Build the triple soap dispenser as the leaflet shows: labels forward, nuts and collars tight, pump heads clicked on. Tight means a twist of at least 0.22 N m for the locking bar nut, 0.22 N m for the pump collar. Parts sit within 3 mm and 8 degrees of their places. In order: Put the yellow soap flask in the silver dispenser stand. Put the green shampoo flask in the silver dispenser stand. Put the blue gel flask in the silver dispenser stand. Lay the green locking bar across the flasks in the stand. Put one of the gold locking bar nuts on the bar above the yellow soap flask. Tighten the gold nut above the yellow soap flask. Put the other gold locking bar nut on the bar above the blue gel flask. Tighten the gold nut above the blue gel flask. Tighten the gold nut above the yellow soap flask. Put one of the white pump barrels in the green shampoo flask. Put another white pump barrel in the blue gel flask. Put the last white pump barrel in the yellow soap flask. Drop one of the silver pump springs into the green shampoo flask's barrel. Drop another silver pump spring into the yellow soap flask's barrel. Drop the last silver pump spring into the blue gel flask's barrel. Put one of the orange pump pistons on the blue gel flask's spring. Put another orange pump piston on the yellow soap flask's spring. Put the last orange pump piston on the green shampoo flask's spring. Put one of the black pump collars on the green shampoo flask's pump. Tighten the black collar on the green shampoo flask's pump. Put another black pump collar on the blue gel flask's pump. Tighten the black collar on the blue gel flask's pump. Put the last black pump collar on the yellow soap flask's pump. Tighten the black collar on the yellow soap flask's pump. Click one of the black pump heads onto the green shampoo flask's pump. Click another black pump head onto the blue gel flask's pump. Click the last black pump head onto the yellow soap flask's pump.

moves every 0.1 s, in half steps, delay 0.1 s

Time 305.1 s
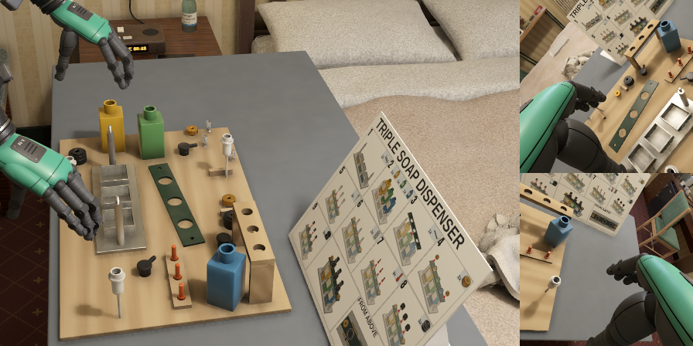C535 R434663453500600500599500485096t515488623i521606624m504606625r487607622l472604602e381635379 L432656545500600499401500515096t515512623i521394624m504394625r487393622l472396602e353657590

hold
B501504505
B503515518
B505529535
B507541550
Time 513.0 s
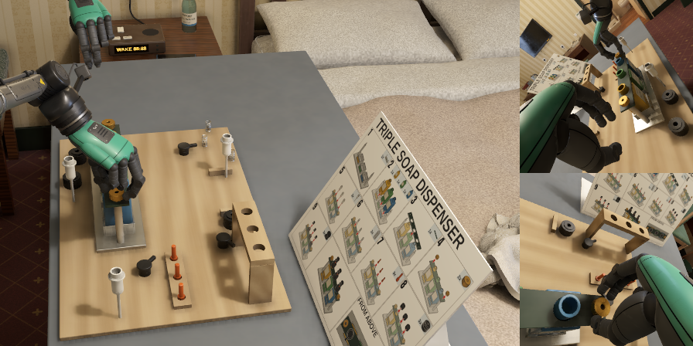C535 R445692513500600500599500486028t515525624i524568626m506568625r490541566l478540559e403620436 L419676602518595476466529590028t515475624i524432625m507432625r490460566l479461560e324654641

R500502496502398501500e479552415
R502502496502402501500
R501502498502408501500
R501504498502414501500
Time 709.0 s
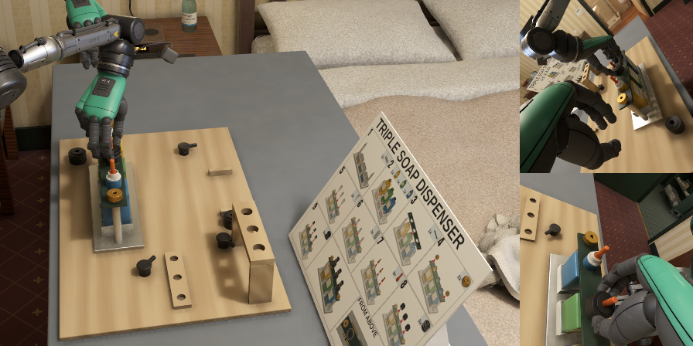C535 R438691542500600499469499405027t514526624i524568625m505568625r490543556l478542551e403632498 L418676602518596477465528589020t515471625i524436625m506436626r490460566l479461559e323656641

R503500499500500500500
hold
hold
R503500499
Rt504510498i500495499m500496499
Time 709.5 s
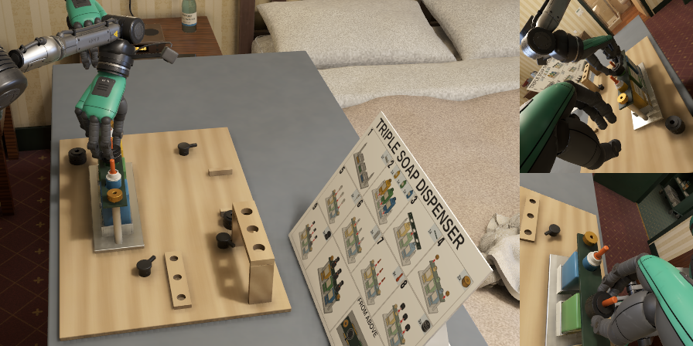C535 R438691542500600498469498405027t514526624i523568625m505567625r490543556l478542551e403632498 L418676602518596477465528589020t515471625i524436625m506436626r490460566l479461559e323656641

Rt501502500i500499500m500499500
Rt500499500i500501500m500501500
Rt500499500i500501500m500502500
Rt501499500i500502500m500502500
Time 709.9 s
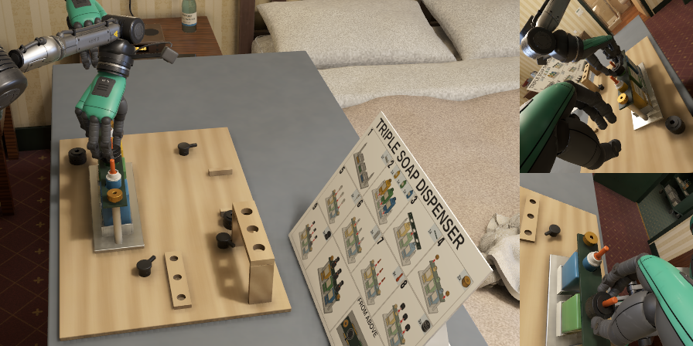C535 R439691542500600498469499405030t514524624i523569625m505569625r490543556l478542551e403632498 L418676602518596477465528589020t515471625i524436625m506436626r490460566l479461559e323656641

Rt501498500i500503500m500502500
Rt501497500i500503500m500503500
Ri500501500
hold
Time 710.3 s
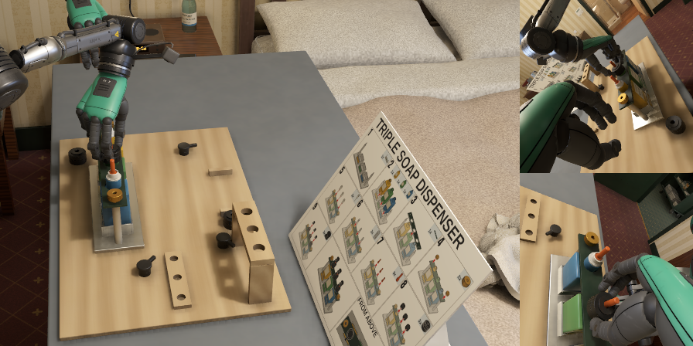C535 R439691542500600499469499405036t515521624i524572625m505572625r490543556l478542551e403632498 L418676602517596477465528589020t515471625i524436625m506436626r490460566l479461559e323656641

Rt500499500
Rr500498504l500499503
Ri500501500m501501500r500499504
Rr500498507l501498506
Rl500499503
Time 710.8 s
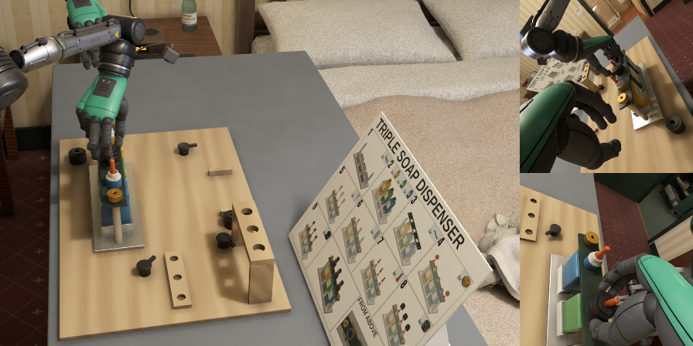C535 R439691542500600499469499405038t515520624i524573625m505574625r490542559l478541554e403632498 L418676602517596477465528589020t515471625i524436625m506436626r490460566l479461559e323656641

Ri500501500r500499505l500500503
Rr500500502l500500502
Rr500500502
R500500500502494501500
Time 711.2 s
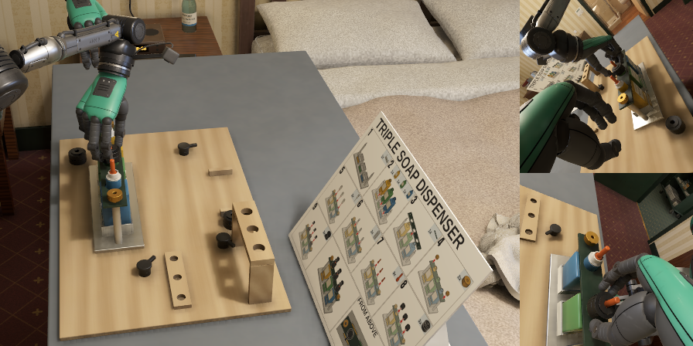C535 R439691542500600499469499405039t515520624i524574625m506574625r490540565l478540558e403632498 L418676602517596477465528589020t515471625i524436625m506436626r490460566l479461559e323656641

R501496498502472501500l500500501e506492483
R501494498503446499500e517490466
R500496500501422498500e527498451
R497496501500404500500e534506439
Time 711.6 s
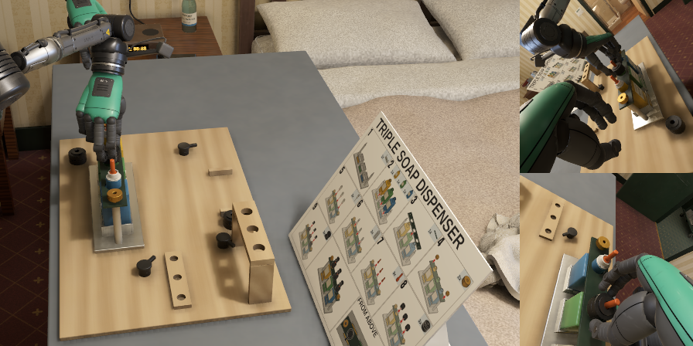C535 R439691542500600500497500400039t515520624i524574625m506574625r490540566l478540559e404631494 L418676602518596477465528589020t515471625i524436625m506436626r490460566l479461559e323656641

R497496501501398498500l501499501
R499496502502396496500e506462436
R497498501501396498500e497454431
R496500500500398500500
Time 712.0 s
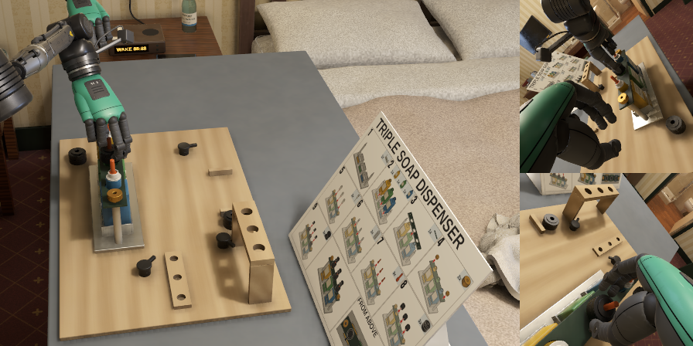C535 R439690542501600501566500425039t515520624i524574625m506574625r490540566l479539560e409628481 L418676602517596477465528589020t515471625i524436625m506436626r490460566l479461559e323656641

R496500498500398500500
R499500497500396500500
R499500497500396500500
R498500499500398500500
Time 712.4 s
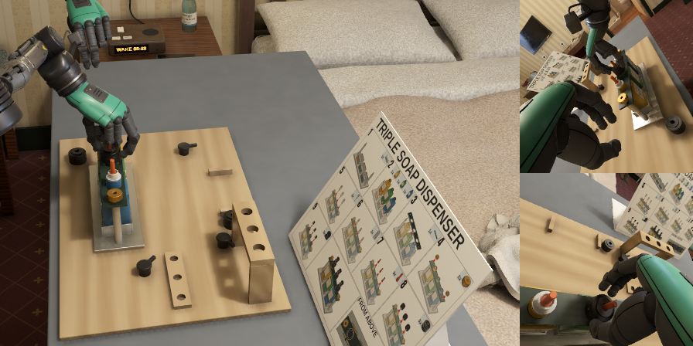C535 R438690542500600500600500492039t515520624i524574625m506574625r490540566l479539560e411625463 L418676602518596477465528589020t515471625i524436625m506436626r490460566l479461559e323656641

R496500498503398499500e504530405
R499502497503402499500
R502504496502420501500
R502508496502444501500
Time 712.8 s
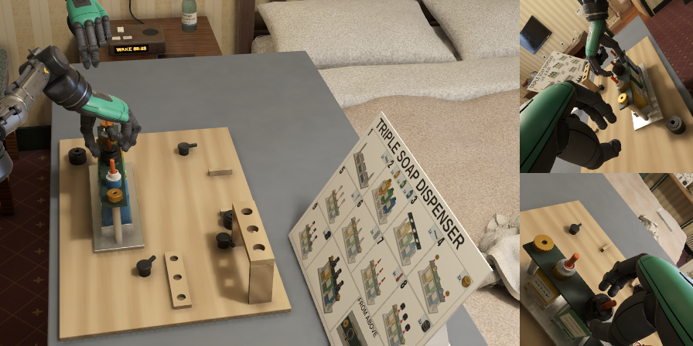C535 R438690542501600501580499560039t515520624i524574625m506574625r490540566l479539560e412631443 L418676602518596477465528589020t515471625i524436625m506436626r490460566l479461559e323656641

R503504499502470501500
hold
R500500500
hold
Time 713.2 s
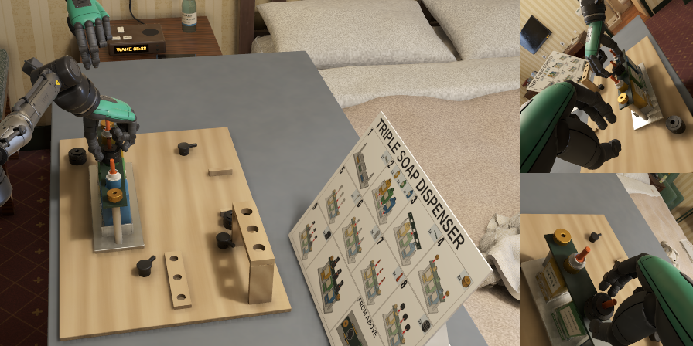C535 R438691542500600501567499574039t515520624i524574625m506574625r490540566l479539560e412636438 L418676602518596477465528589020t515471625i524436625m506436626r490460566l479461559e323656641

hold
R498500499
R494500499498500499500t500503500i500498500m500497500
Rt500505500i500495500m500495500
Rm500495500
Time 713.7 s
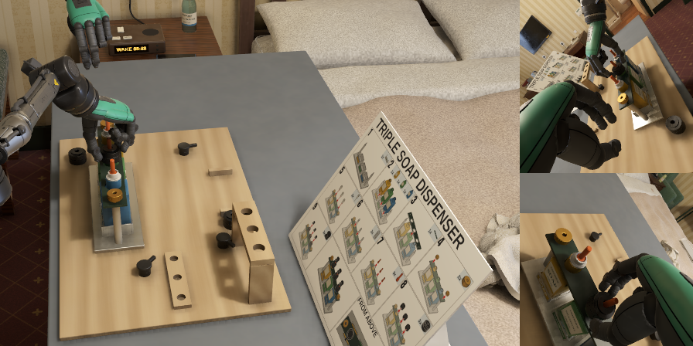C535 R437691542501600501567499574036t515522624i524573625m506572625r490540566l479539560e412635438 L418676602517596477465528589020t515471625i524436625m506436626r490460566l479461559e323656641

Rt500504500i500495500m500495500
Rt500499500i500495500m501500500
Ri500498500
Rt501510498i500497499m500495498r500500499l500500499
Rt502519496i499493498m499490497r500500497l500500497
Ri499492498l501500497
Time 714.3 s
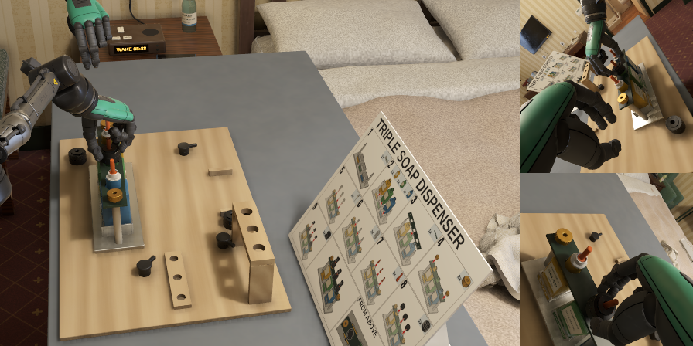C535 R437691542501600501567499574030t515524624i524568625m507569625r490540566l479539560e412635438 L418676602517596477465528589020t515471625i524436625m506436626r490460566l479461559e323656641

Rt501517496i499491498m500490497r500500497
Rr500500497l501501497
Rt501517495
R500500500499504502500t501518495r500500497l500500498
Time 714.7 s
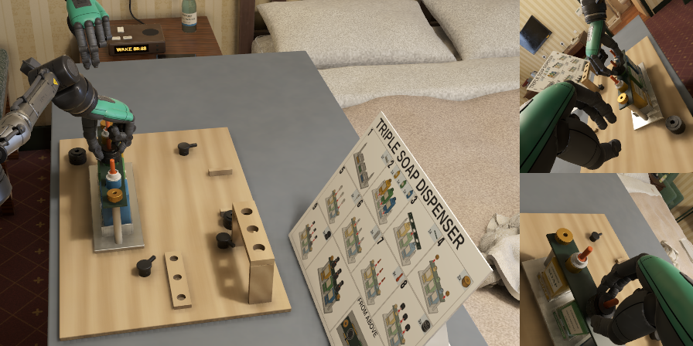C535 R437691542501600501567499574027t515526624i524567625m507569625r490540562l479539556e412635438 L418676602517596477465528589020t515471625i524436625m506436626r490460566l479461559e323656641

R500500500500520500500i498491497m499490496r500500497l500500498e496482512
R500500500500536500500t501519494m499489496l500500498
R500500500500544500500t502519494r500501498l500501498
R500500500500548500500t503520494
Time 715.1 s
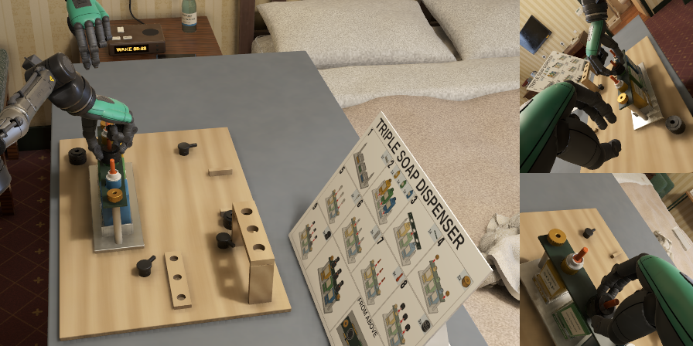C535 R437691542500600501576499564026t514526624i524567625m506568625r491540559l479540553e412633441 L418676602517596477465528589020t515471625i524436625m506436626r490460566l479461559e323656641

R500500500500548500500i499491498r499501499l500501499
R500500500498546499500t503522494i499490498m500488496r499501499l500501499
R500500500498536499500t502522493e497480537
R499500502500528500500t502523493i499489497r500501499l500501499
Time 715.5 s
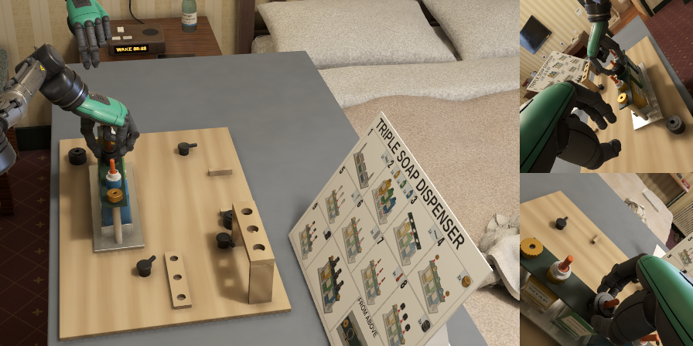C535 R437691542500600501594499535026t515526624i524567625m506568625r490541557l479541551e412629448 L418676602517596477465528589020t515471625i524436625m506436626r490460566l479461559e323656641

R500500500500524500500m499487496r500501499
R498500499499524502500m499487495r500502499
R498500499499524502500
R500500500500524500500
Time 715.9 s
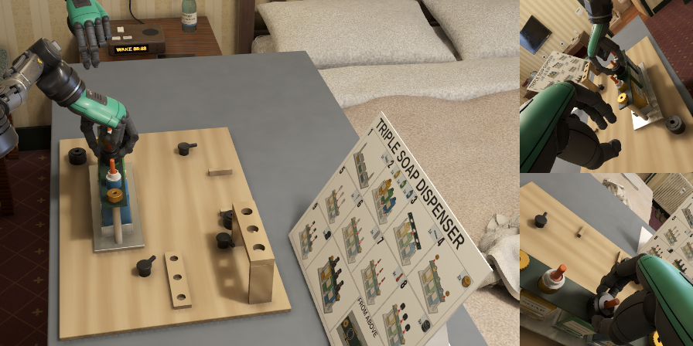C535 R437691542500600501599500516026t514526624i524566625m506569626r490543556l478542551e412627453 L418676602517596477465528589020t515471625i524436625m506436626r490460566l479461559e323656641

R500500500500524500500
R498500499500522500500
R500500500498522499500t504524492i498490497
R500500500497524501500e495492527
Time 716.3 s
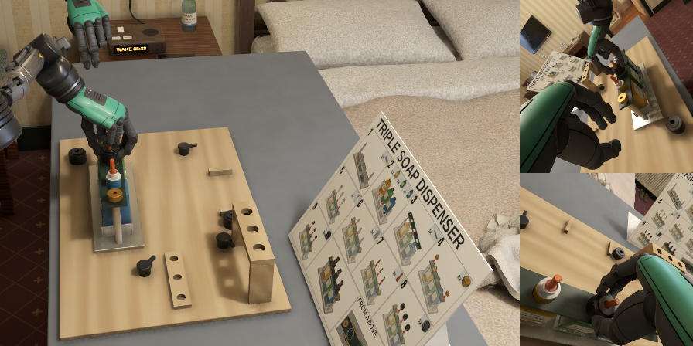C535 R438691542500600501600500499026t514526624i524566625m506569625r490543556l478542550e412626458 L418676602517596477465528589020t515471625i524436625m506436626r490460566l479461559e323656641

R500500500499524502500
R498500499500524500500
R498500499500524500500
R498500499500524500500
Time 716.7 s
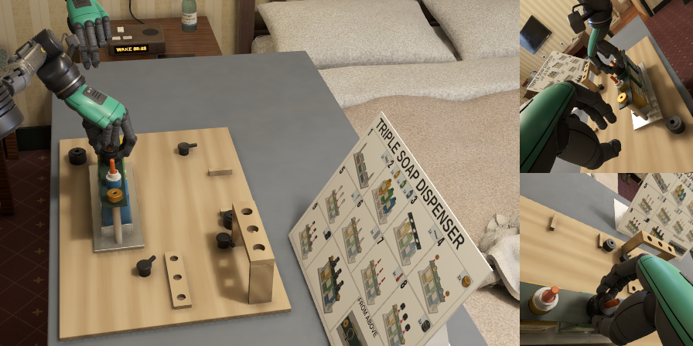C535 R438691542500600500598500482026t513527624i524566625m506569625r490543556l478542550e411625463 L418676602517596477465528589020t515471625i524436625m506436626r490460566l479461559e323656641

R498500499500524500500
R499500497500522500500
R499500497499516502500t508523493m499485495
hold
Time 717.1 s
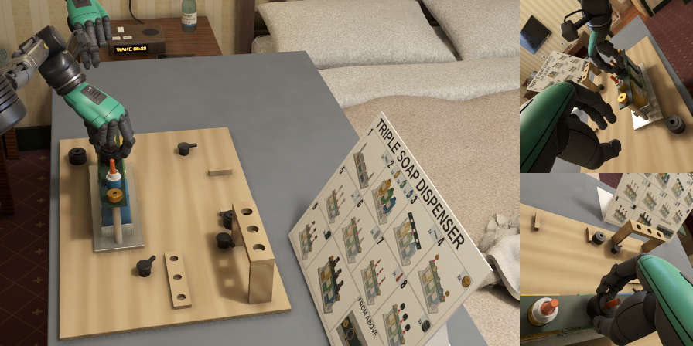C535 R438691542501600500594499466026t511527624i524566625m507570626r490543556l478542550e411626467 L418676603517596477465528589020t515471625i524436625m506436626r490460566l479461559e323656641

hold
Rt507518495i498492498m499488496
Rt502506499i499497499m500496499
Rt500499500i500501500m500501500
Rt500499500i500501500m500501500
Rt500498500i500502500m500502500
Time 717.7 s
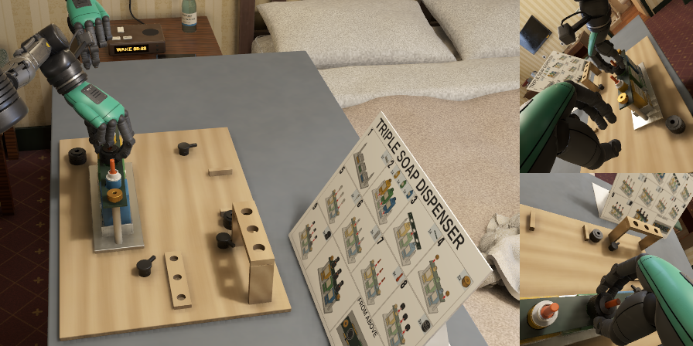C535 R438691542500600500593500463028t511526624i525567625m507571626r490543556l478542550e411626468 L418676602517596477465528589020t515471625i524436625m506436626r490460566l479461559e323656641

Rt500498500i500502500m500502500
Rt501494500i499505500m500505500r500499501l500499501
Rt502495500i499506500m500503499r500499502l501497503
Rt503497500i499505500m500500499r500498506l500499504
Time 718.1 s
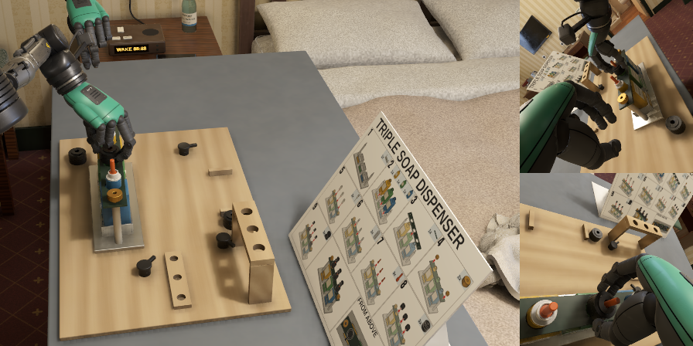C535 R438691542500600500593500463037t511521624i524572625m507575626r490543556l478541551e411626468 L418676602517596477465528589020t515471625i524436625m506436626r490460566l479461559e323656641

Ri499501500r500499504l500499503
Rt502500500r500499507l500499505
Ri500499500r500499505l501499504
Rr500499503l501500504
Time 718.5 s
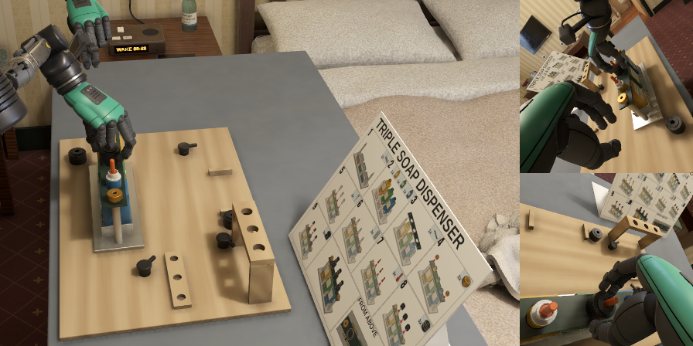C535 R438691542500600500593500463040t514520624i523574625m507574625r490541563l478539557e411626468 L418676602517596477465528589020t515471625i524436625m506436626r490460566l479461559e323656641

Rr500500501
Rr500500501
R500498500t500497500i500503500m500503500
R500490500t500495500i500505500m500505500
R500478500
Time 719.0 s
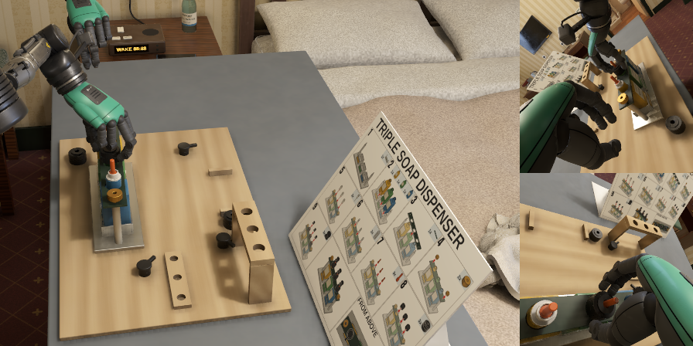C535 R438691542500600500593500463042t515518624i524575625m507576625r490540566l479539559e411626468 L418676602517596477465528589020t515471625i524436625m506436626r490460566l479461559e323656641

R503462499e489480495
R507448499500496500500
R521444495500490500500
R539452491500486500500
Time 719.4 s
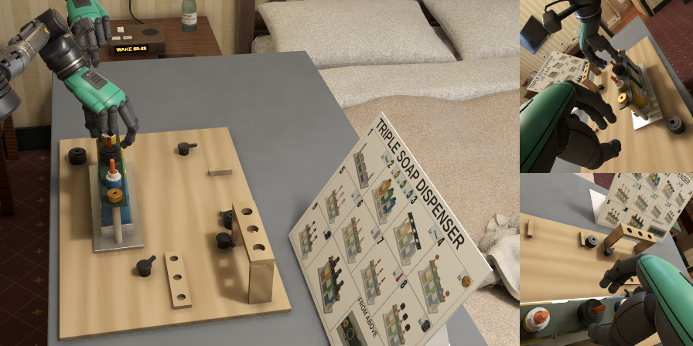C535 R439682542500600500594500465049t514515624i524579625m507579625r490540566l479539559e409623467 L418676602518596477465528589020t515471625i524436625m506436626r490460566l479461559e323656641

R559472485500478500500
R575496485501472498500
R583524482501468498500e517528464
R586542481500466500500e517532464
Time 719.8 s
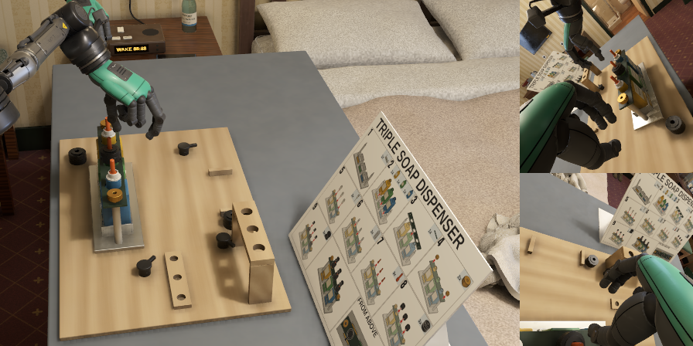C535 R452678539500600500598500481049t514515624i524579625m507579625r490540566l479539559e410624461 L418676602518596477465528589020t515471625i524436625m506436626r490460566l479461559e323656641

R587554480500466500500e518538469
R584558480501468498500
R584562480501468498500
R586562481501468498500
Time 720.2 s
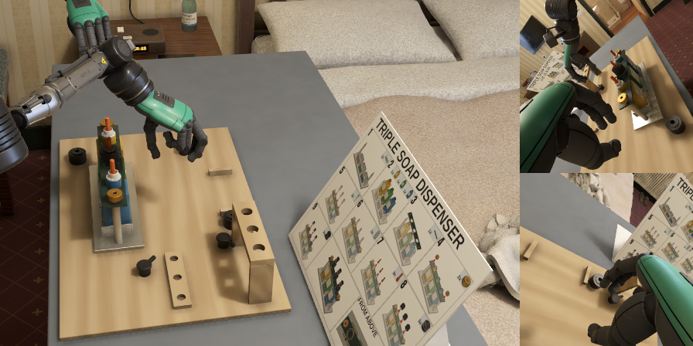C535 R470690535500600499600500506049t514515624i524579625m507579625r490540566l479539559e414632455 L418676602518596477465528589020t515471625i524436625m506436626r490460566l479461559e323656641

R584564480503468499500
R580562480503470499500e513548493
R569556484501474498500
R557548489501478498500
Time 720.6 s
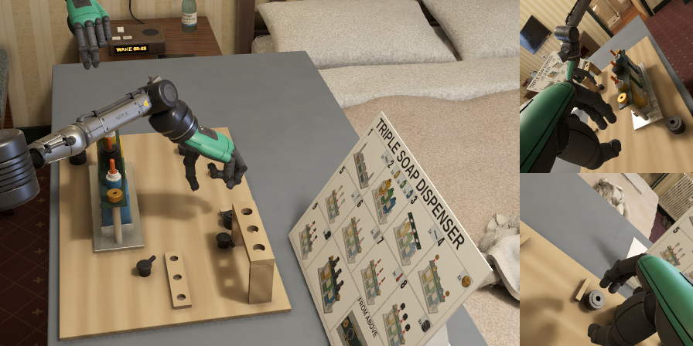C535 R488703531500600499596501528049t514515624i524579625m507579625r490540566l479539559e418643453 L418676602518596477465528589020t515471625i524436625m506436626r490460566l479461559e323656641

R539538493501484498500
R522526496501490498500
R510514498
hold
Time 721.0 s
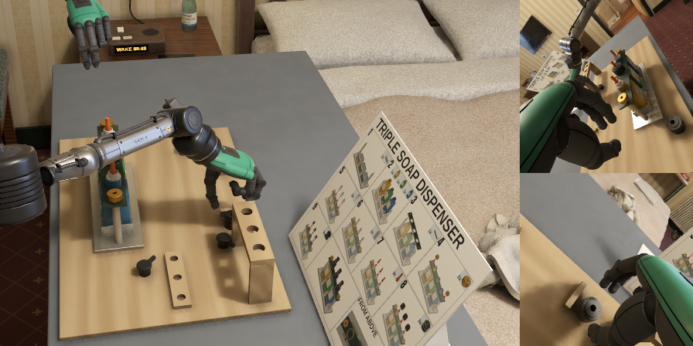C535 R495710529500600499593500538049t514515624i524579625m507579625r490540566l479539559e419650454 L418676602518596477465528589020t515471625i524436625m506436626r490460566l479461559e323656641

hold
hold
R500510500t501501500i500499500m500498500
R499520502
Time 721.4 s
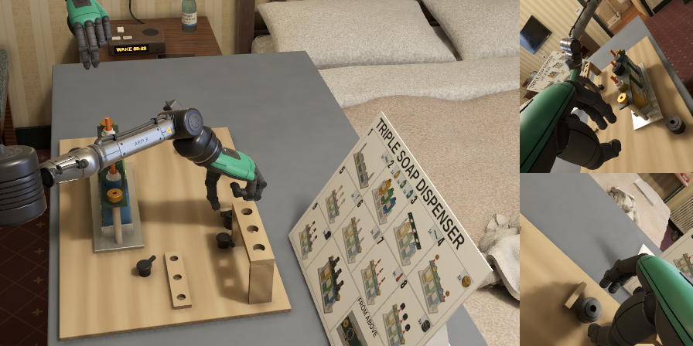C535 R496710529501600500593500538049t514515624i524579625m507579625r490540566l479539559e419650454 L418676602518596477465528589020t515471625i524436625m506436626r490460566l479461559e323656641

R499532502
R499538502
R498534499
R498520499
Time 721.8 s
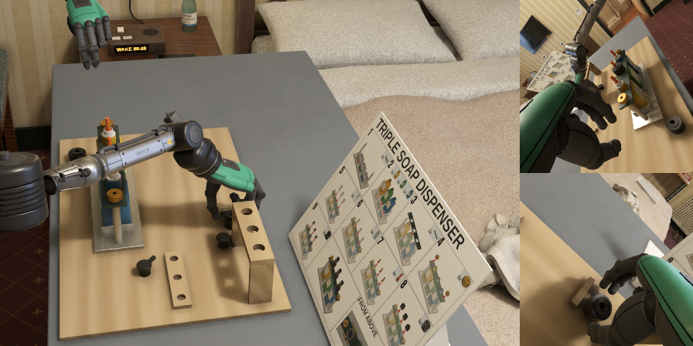C535 R495718530500600499593500538047t515516624i524578625m507578625r490540566l479539559e420653455 L418676602517596477465528589020t515471625i524436625m506436626r490460566l479461559e323656641

R500508500
hold
hold
Rt500502500i500498500m500498500
Rt500504500i500495500m500495500
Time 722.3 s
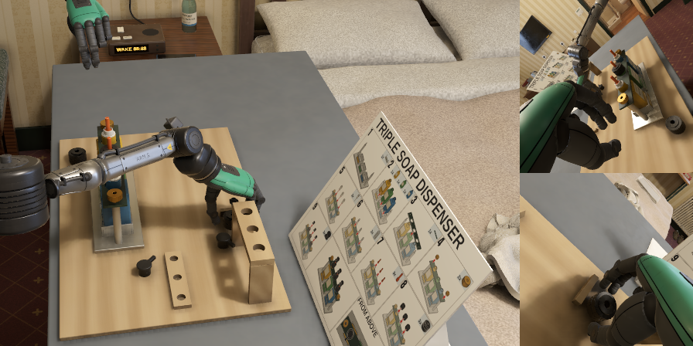C535 R495719530500600500593500538047t515516624i524578625m507577625r490540566l479539559e420655455 L418676602517596477465528589020t515471625i524436625m506436626r490460566l479461559e323656641

Rt500504500
Rt500504500i500496500m500495500
Rt500504500i500496500m500495500
Ri500496500m500495500
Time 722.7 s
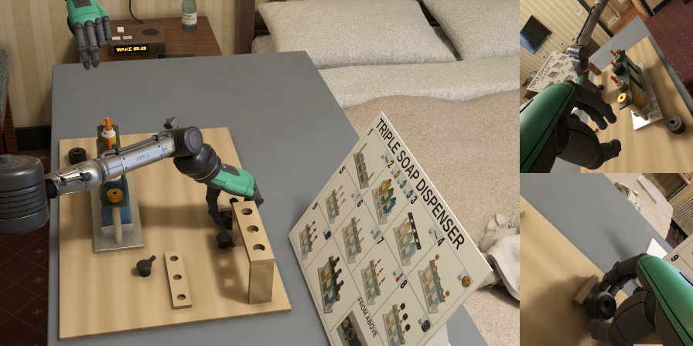C535 R495719530500600500593500538036t515520624i524572625m507571625r490540566l479539559e420655455 L418676602517596477465528589020t515471625i524436625m506436626r490460566l479461559e323656641

Rt500503500i500496500m500495500
Rt500504500i500496500m500498500
Rt499499500i500496500m500501500
Ri500496500
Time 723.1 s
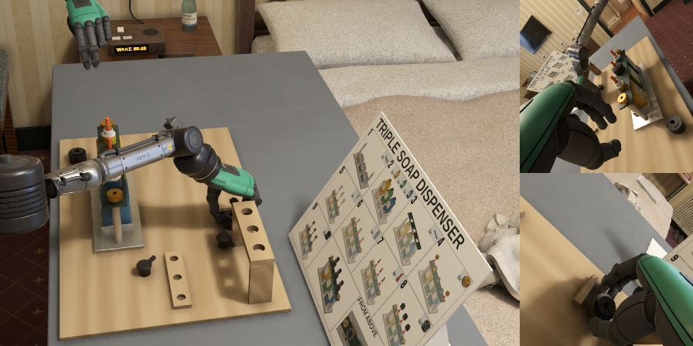C535 R495719530500600500593500538030t516523624i524567625m507568625r490540566l479539559e420655455 L418676602517596477465528589020t515471625i524436625m506436626r490460566l479461559e323656641

Rt500501500i500501500m499499500
Rt500506499i500499499m499497499r500500499
Rt501509499i499498499m500496499r500500497l500500497
Rt500506499i500498500
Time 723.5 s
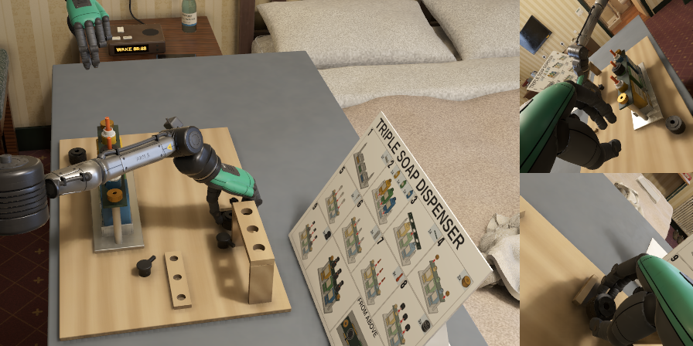C535 R495719530500600500593500538029t515523624i524566625m506568625r490540566l479539559e420655455 L418676602517596477465528589020t515471625i524436625m506436626r490460566l479461559e323656641

Rt500506499r500500497
Rt500507499i500497500m500496499r500500497l501501498
Ri499497499m500495499r500500497l501501498
Rt500509499i499496499m500494499r500500497l501501498
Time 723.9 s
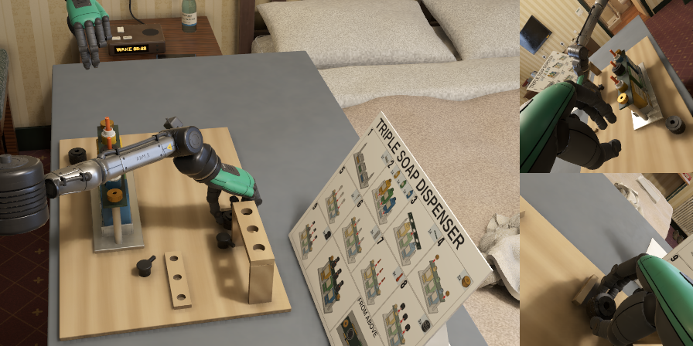C535 R495719530501600500593500538028t515524624i524566625m507568625r490540562l479540556e420654455 L418676602518596477465528589020t515471625i524436625m506436626r490460566l479461559e323656641

Ri499496499r500500497l500500498
R498498499t501510498l500500498
R496492498500498500500m499494498r500501498l500500498e499488497
R494482499500494500500i500496499l500501498
